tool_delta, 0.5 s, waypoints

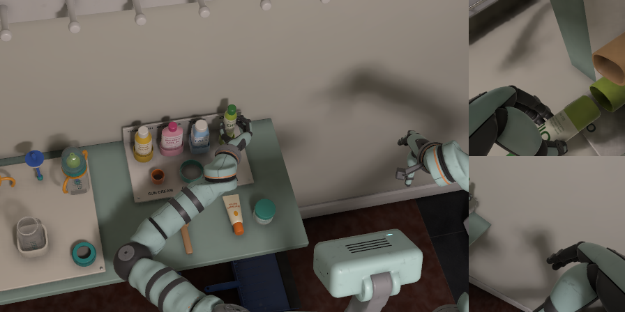R 519 1321 733, 0 100 0, 0 0 100, 81, tips 13 -10 103, 18 89 104, 3 90 105. L 160 1577 963, -35 28 89, -93 0 -37, 25, tips 13 -20 104, 18 -58 105, 3 -58 105. Base. Camera 1682, 9 87 48, 99 -11 0

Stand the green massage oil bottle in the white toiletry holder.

R501500500500500500500 L502499503500499500486t502481495i499512497m500507498
